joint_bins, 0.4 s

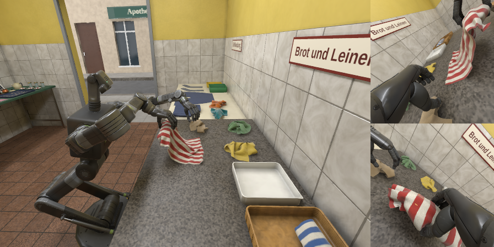R joints 133 33 -94 122 -112 87 -89, 489 -68 166, 26 0 -97, 97 -1 26, 59, tips 16 -1 124, 21 74 126, 4 72 126, -13 70 122, -27 68 109. L joints 92 48 -64 82 113 -55 -35, 628 168 104, 20 -36 -91, -45 79 -41, 50, tips 15 -14 125, 21 -79 125, 4 -79 125, -13 -80 122, -28 -81 109. Torso joints 169. Base. Camera 564 -1005 604, 1 91 -41, 100 -3 -3

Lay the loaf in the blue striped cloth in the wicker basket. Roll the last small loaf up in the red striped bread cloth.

146 129 140 130 129 137 123 119 128 128 128 128 128 128 128 128 128 128 128 128 128 128 128 128 128 128 128 128 128 128 134 128 128 128 128 128 128 128 128 128 128 128 128 128 128 128 128 128 128 128
